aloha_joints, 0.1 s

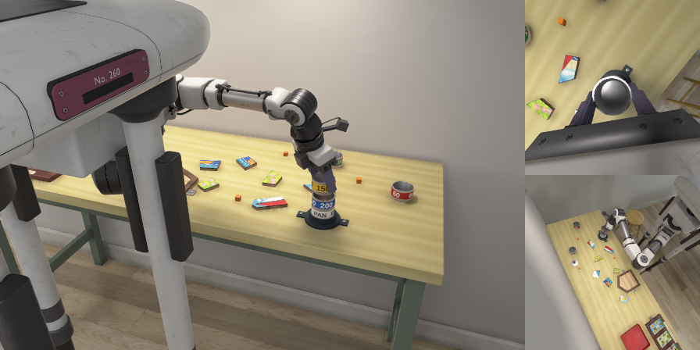R joints -24 92 85 126 -77 -82 118, 597 -296 115, 26 -24 -94, -66 -75 1, 57. Torso joints 609. Base. Camera -331 -491 663, 81 31 -49, 35 -94 -1
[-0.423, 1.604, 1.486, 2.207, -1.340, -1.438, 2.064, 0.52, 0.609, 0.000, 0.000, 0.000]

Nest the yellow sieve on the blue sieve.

[-0.421, 1.590, 1.508, 2.204, -1.313, -1.427, 2.064, 0.43, 0.609, 0.000, 0.000, 0.000]
